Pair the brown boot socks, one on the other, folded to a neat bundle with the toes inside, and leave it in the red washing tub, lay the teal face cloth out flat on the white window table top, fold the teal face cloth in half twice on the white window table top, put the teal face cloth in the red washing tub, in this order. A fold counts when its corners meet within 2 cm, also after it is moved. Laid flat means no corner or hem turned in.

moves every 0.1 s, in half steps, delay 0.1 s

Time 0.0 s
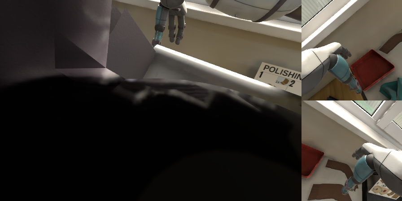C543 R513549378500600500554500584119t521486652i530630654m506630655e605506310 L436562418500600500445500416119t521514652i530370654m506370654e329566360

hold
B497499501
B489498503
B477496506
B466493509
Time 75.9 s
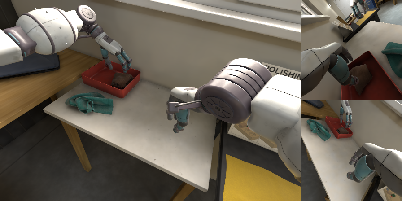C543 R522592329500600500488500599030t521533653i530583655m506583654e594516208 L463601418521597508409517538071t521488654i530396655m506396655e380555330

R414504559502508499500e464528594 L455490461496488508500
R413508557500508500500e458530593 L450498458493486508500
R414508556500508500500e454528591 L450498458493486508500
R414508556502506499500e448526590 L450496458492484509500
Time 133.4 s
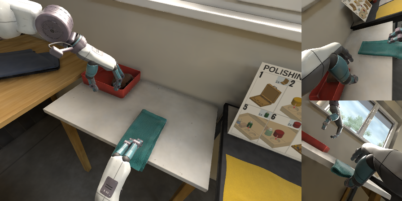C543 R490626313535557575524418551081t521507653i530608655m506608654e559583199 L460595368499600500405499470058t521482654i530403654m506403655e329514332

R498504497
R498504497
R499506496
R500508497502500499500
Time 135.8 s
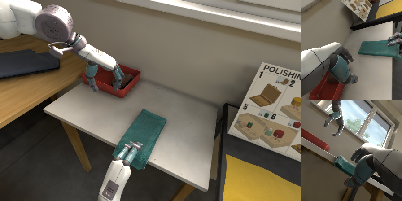C543 R491632315536553577522415548081t521507653i530608655m506608654e556585200 L460595368499600500405499470058t521482654i530403654m506403655e329514332

R520496545e504490528
R514492535
R507490515
R499484498
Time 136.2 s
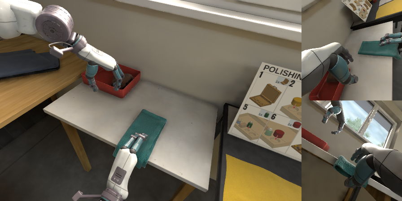C543 R495631324536553577522415548081t521507653i530608655m506608654e557584204 L460595368499600500405499470058t521482654i530403654m506403655e329514332

R496484488
R493486485
R492488483
R493490485500502500500
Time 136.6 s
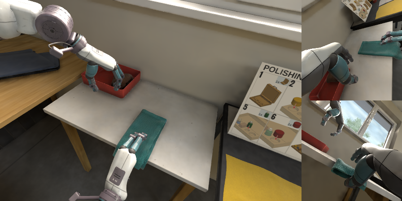C543 R494628321536553577522415548081t521507653i530608655m506608654e558583203 L460595368499600500405499470058t521482654i530403654m506403655e329514332

R497494492
R499496498
hold
hold
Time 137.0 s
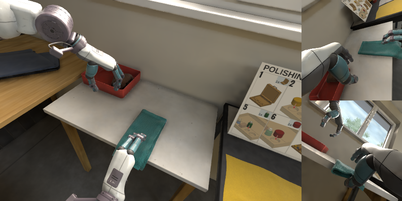C543 R493627320536553577523415548081t521507653i530608655m506608654e558584202 L460595368499600500405499470058t521482654i530403654m506403655e329514332

hold
R500502497500498500500t500503500i500499500m500498500
R499500496t500506500i500496500m500495500
R499498496
R498498497497500500500t500505500i500496500m500495500
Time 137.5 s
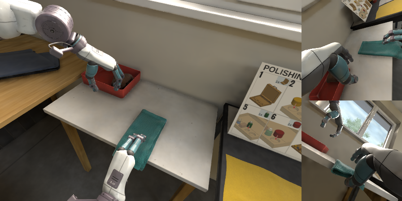C543 R493627319536553577522415548074t521511653i530606655m506605654e558583202 L460595368499600500405499470058t521482654i530403654m506403655e329514332

R498500497t500504500i500496500m500495500
R498498497498500501500t500504500i500496500m500495500e504496505
Rt500504500i500495500m500495500
R499496498t500504500i500495500m500495500
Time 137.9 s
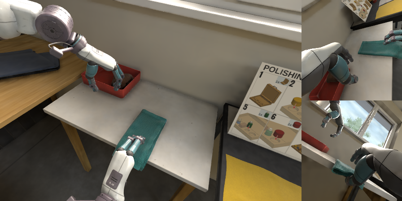C543 R493627319536554576523416549064t521516653i530601655m506599654e558583202 L460595368499600500405499470058t521482654i530403654m506403655e329514332

R499496496t500504500i500495500m500495500
R499496496498500501500t500504500i500495500m500495500
R498498497t500504500i500494500m500495500
R498498497t500504500i500494500m500495500
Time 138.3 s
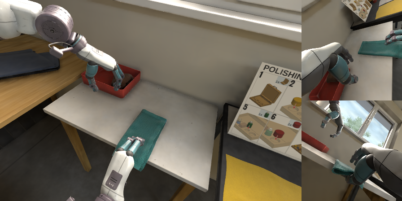C543 R492626318535555576523416550052t521521653i530594655m506592654e559583202 L460595368499600500405499470058t521482654i530403654m506403655e329514332

R498498497t500504500i500494500m500495500
R498498497t500504500i500494500m500495500
R498498497498500501500t500504500i500494500m500495500
R499498496t500505500i500494500m500495500
